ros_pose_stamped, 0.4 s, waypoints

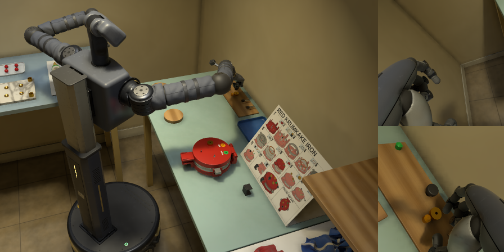R 698 -257 62, -1 0 -100, 100 -5 -1, 22, tips 17 22 107, 17 73 108, 7 44 74, -10 40 66, -21 39 59. L 451 402 184, 0 0 -100, -98 18 0, 42, tips 15 -7 118, 15 -86 120, 7 -43 74, -10 -40 66, -21 -39 59. Base. Camera -791 -1160 1295, 59 47 -66, 65 -76 4
right_pose: {position: {x: 0.6984, y: -0.2568, z: 0.0624}, orientation: {x: -0.726, y: -0.688, z: 0.003, w: 0.002}}
right_gripper: {position: 0.0216}
right_thumb: {thumb_x: 0.0168, thumb_y: 0.0218, thumb_z: 0.1068}
right_index: {index_x: 0.0167, index_y: 0.0728, index_z: 0.1081}
right_middle: {middle_x: 0.0066, middle_y: 0.0439, middle_z: 0.0737}
right_ring: {ring_x: -0.0097, ring_y: 0.0402, ring_z: 0.0663}
right_little: {little_x: -0.0210, little_y: 0.0393, little_z: 0.0593}
left_pose: {position: {x: 0.4511, y: 0.4025, z: 0.1836}, orientation: {x: -0.640, y: 0.768, z: -0.001, w: 0.001}}
left_gripper: {position: 0.0422}
left_thumb: {thumb_x: 0.0154, thumb_y: -0.0074, thumb_z: 0.1184}
left_index: {index_x: 0.0154, index_y: -0.0859, index_z: 0.1197}
left_middle: {middle_x: 0.0067, middle_y: -0.0435, middle_z: 0.0741}
left_ring: {ring_x: -0.0097, ring_y: -0.0402, ring_z: 0.0656}
left_little: {little_x: -0.0214, little_y: -0.0393, little_z: 0.0592}
base: {forward: 0.0000, left: 0.0000, turn_left: 0.000}

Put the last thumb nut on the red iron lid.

right_pose: {position: {x: 0.7366, y: -0.2655, z: 0.0516}, orientation: {x: -0.657, y: -0.754, z: -0.001, w: -0.002}}
right_gripper: {position: 0.0215}
right_thumb: {thumb_x: 0.0168, thumb_y: 0.0217, thumb_z: 0.1068}
right_index: {index_x: 0.0167, index_y: 0.0729, index_z: 0.1080}
right_middle: {middle_x: 0.0066, middle_y: 0.0433, middle_z: 0.0729}
right_ring: {ring_x: -0.0098, ring_y: 0.0400, ring_z: 0.0655}
right_little: {little_x: -0.0217, little_y: 0.0393, little_z: 0.0589}
left_pose: {position: {x: 0.4513, y: 0.4023, z: 0.1839}, orientation: {x: -0.640, y: 0.769, z: 0.000, w: 0.001}}
left_gripper: {position: 0.0423}
left_thumb: {thumb_x: 0.0154, thumb_y: -0.0074, thumb_z: 0.1183}
left_middle: {middle_x: 0.0067, middle_y: -0.0435, middle_z: 0.0742}
left_ring: {ring_x: -0.0097, ring_y: -0.0402, ring_z: 0.0654}
left_little: {little_x: -0.0212, little_y: -0.0393, little_z: 0.0589}
